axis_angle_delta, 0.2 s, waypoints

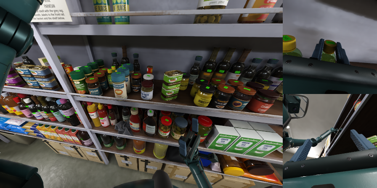R 358 -128 1114, 2 29 96, 84 -53 14, 105. L 684 214 1650, 99 -13 0, -13 -99 1, 31. Base. Head 10 35. Camera 116 16 1439, 81 14 -57, 17 -98 0

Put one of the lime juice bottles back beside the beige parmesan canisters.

right position: 0.0 0.0 0.0
left position: -0.2 -0.1 1.6; rotation: -0.01 -1.00 0.06 0.4; gripper: 0.0
base: 0.0 0.0 0.0
